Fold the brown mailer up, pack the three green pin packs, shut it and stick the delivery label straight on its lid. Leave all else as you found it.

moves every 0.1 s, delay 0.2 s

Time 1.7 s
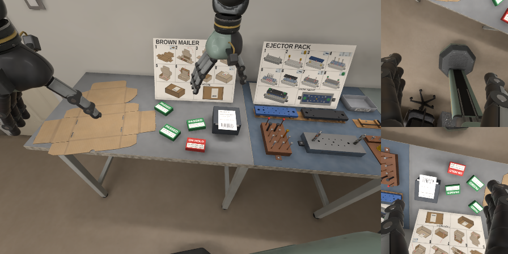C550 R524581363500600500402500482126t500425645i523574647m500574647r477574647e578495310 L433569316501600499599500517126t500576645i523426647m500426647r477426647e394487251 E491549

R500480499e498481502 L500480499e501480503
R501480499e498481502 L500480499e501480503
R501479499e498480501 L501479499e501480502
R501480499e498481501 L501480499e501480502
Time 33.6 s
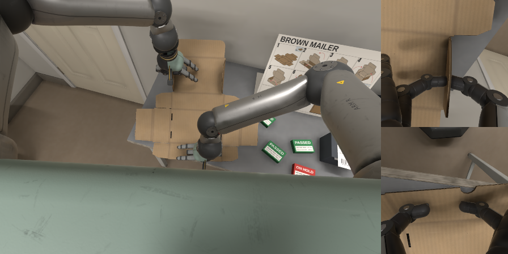C566 R517688303498598517400497503041t500470628i523603629m500528630r477603629e581584315 L485641371502596527400500505000t500514629i523413641m500497629r477412640e420544326 E503566

L498479461502500500500t500495498r500504502e494475495
L498485460502500500500r500504502e498479496
Rt500498505 L498496459503500500500r500504502e504483498
L497509459503500500500e509488500
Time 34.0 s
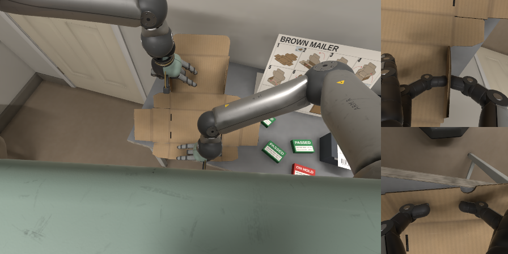C566 R517688303498598517400497503041t500470628i523603629m500528631r477603629e581584315 L484631356502595531400501505000t500514628i523416643m500497629r477416642e416535324 E503566

L498521465503500500500r500504502
L499531472503500500500
L500538480
Rt500498505 L500541485501499500500
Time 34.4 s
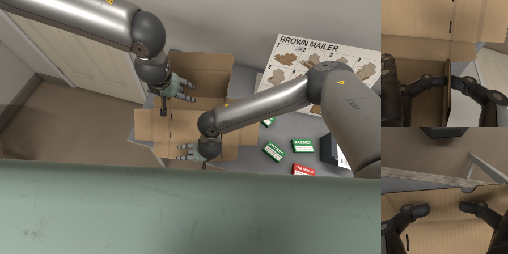C566 R516687303498598517400497503040t500470629i523603629m500528631r477603629e581584315 L483636340502593537400500505000t500513629i523416643m500497629r477420644e420535326 E503566

L500542486502499500500
L500539488502500500500
L500524492
hold
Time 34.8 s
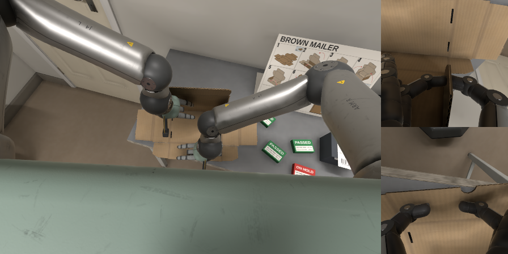C566 R517687303498598517400497503040t500470629i523603629m500528631r477603629e581584315 L483653333502592539400500505000t500513629i523416643m500497629r477421645e425549328 E503566

hold
Lt500496498r500501500
Rm500498501 L500498504t500498499i500498499m500504498
L500495507499500500500t500501500i500499500m500501500r500499500
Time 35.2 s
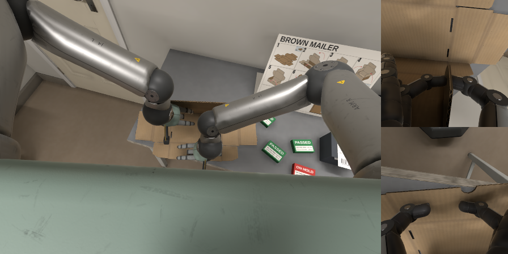C566 R517687303498598517400497503040t500471629i523603629m500528631r477603629e581584315 L483657332502592540400500505000t500513629i523416643m500497629r477422645e425551328 E503566

L500494508m500499500r500499500
L500494508499500500500t500501500
Rt500498504 L500494508498500500500t500501500i500501500m500499500
L499494508t500502500i500498499m500497500r500497499
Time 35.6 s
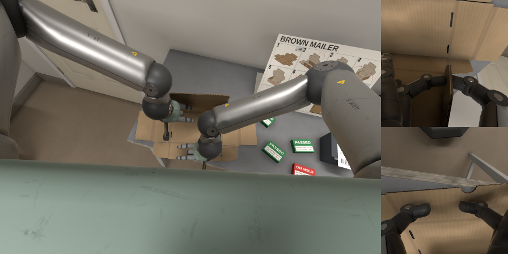C566 R517687303498598517400497503040t500471629i523603629m500528631r477603629e581584315 L483655335502592539400500505001t500515629i523415643m500496630r477421645e423549327 E503566

L499494508499500500500t500506500i500495497m500492500r500494496
L500494507499499500500t500509500i500488492m500487500r500488493
L500494507499499500500t500510501i500492494m500485501r500485490
L500494508499500500500t500511501i500489491m500486501r500487491
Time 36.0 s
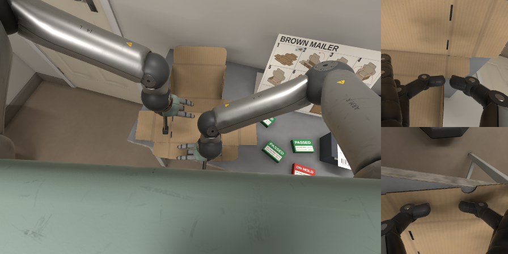C566 R517687303498598517400497503040t500470629i523603629m500528631r477603629e581584315 L482652339502593536400500504012t500519629i523411640m500490630r477416642e421546327 E503566

L500494508499500500500t500511501i500492494m500487501r500488491
L498494506499500500500
L492493494t500504500i500495496m500495500r500494495
R500506500 L484492482t500501500i500495496
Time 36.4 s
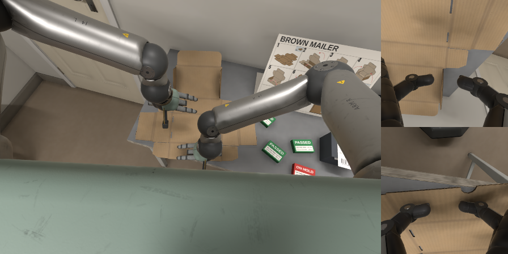C566 R517687303498598517400497503040t500471629i523603629m500528631r477603629e581584315 L482650342502594535400500504036t500529630i523403635m500475631r477402633e419545326 E503566

R497496501503501499500t500498504 L479493477t500498499
R494485504506501499500t500498503 L477494478499500501500
R492481518505500500500m500500499 L468497484497500501500
R494485532503500501500t500500499m500501499 L459500491496500501500i500498498
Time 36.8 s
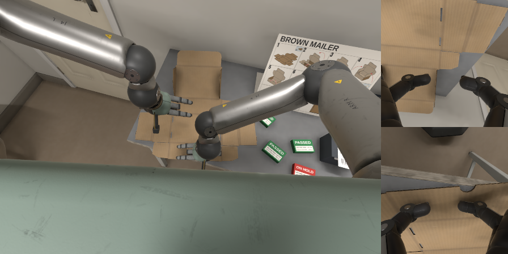C566 R515684304499598521400498504040t500469632i523603629m500526632r477603629e578584315 L474647333502594534400500504041t500530629i523399631m500472631r477398629e411543322 E503566

R496494540501500503500t500501497e511485503 L453504500495500500500e447500468
R497503538e512491501 L455507509495500501500
R499512524500499502500t500501498m500501500e507501498 L468512525496499501500
R501519507e503508496 L484517538496498502500
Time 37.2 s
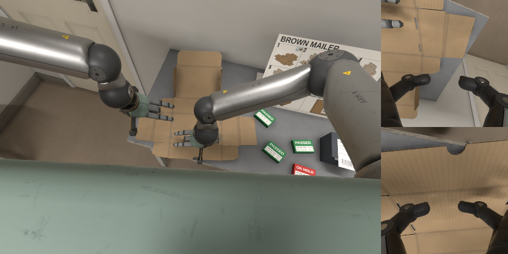C566 R513682320497597523400496504040t500470630i523603629m500527631r477603629e581578317 L455649333501596527400500504040t500530629i523399631m500472631r477397629e390543310 E503566

R502519500500500501500e500510496 L495519548497498502500
R502513499e499507497 L501519552498498502500
R501509498 L501521552497498502500
L501521553497498502500
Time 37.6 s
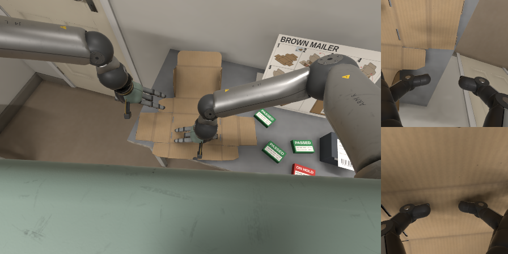C566 R513688322496597523400495503040t500471627i523603629m500528630r477603629e581581316 L449657352498597522400497502040t500530629i523399631m500472631r477397629e394546313 E503566

Rt500500503 L500522551498497502500
L501523547499498502500
Rt500500504m500500502 L502529532499499501500e532520514
Rt500500505 L503534518
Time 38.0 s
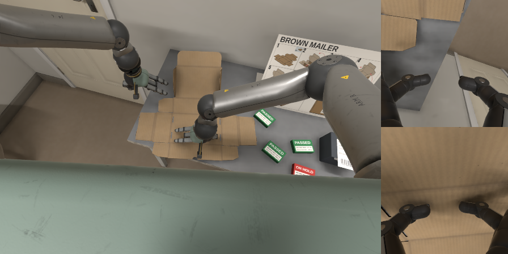C566 R513688322496597523400496503040t500471626i523603629m500528629r477603629e581581316 L449667375494598518400494499040t500530629i523399631m500472631r477397629e408553322 E503566

L508530507
L514521502
R500508498t500499505m500499502 L520510499
Rt500499506 L522502498
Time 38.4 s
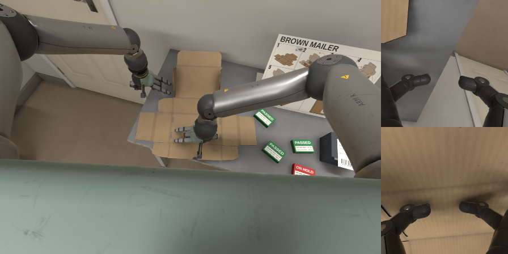C566 R513688322497597523400496503040t500471627i523603629m500528630r477603629e581581316 L452680380494598517400494498040t500530629i523399631m500472631r477397629e418562325 E503566

L514499498
Rt500498506m500499502 L505500499
Rm500499502
hold
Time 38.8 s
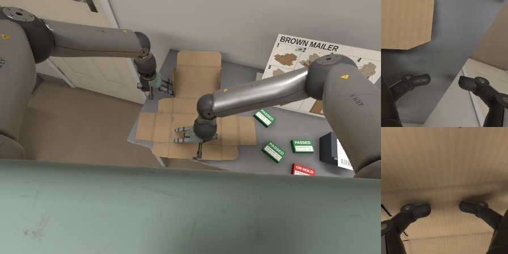C566 R513688323497597523400496503039t500471628i523603629m500528631r477603629e580581317 L458680380494598518400494498040t500530629i523399631m500472631r477397629e422563326 E503566

Rt500497506
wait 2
L500499501
hold
Rt500497506m500500501 L501499500
hold
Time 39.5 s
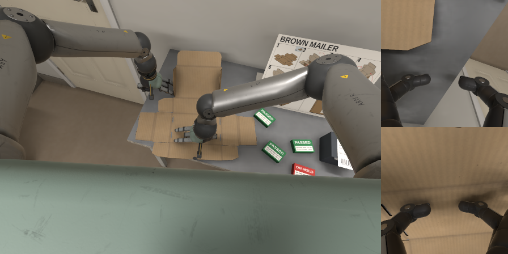C566 R513687323497597523400496503039t500471629i523603629m500528631r477603629e580581317 L458680380494598518400494498040t500530629i523399631m500472631r477397629e422563326 E503566

hold
L502487493500504499500
Rt500496506 L504476486499510497500
L505478478499516496500i500498498e476479494
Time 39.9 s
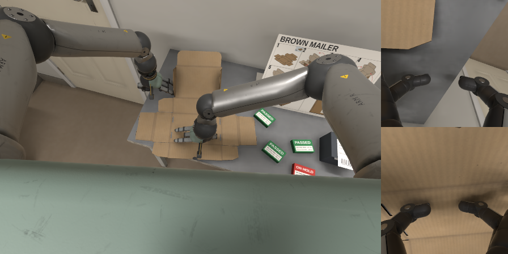C566 R513687322497597523400496504039t500471629i523603629m500528631r477603629e580581317 L459680379494598518400494499040t500530629i523399631m500472631r477397629e420562326 E503566

Rm500500501 L506488472499520496500e481484495
Rm500500501 L507500470496521500500e493496498
Rm500501500 L507510471494519505500e503510500
Rt500496506m500501500 L504517473495512505500i500496496
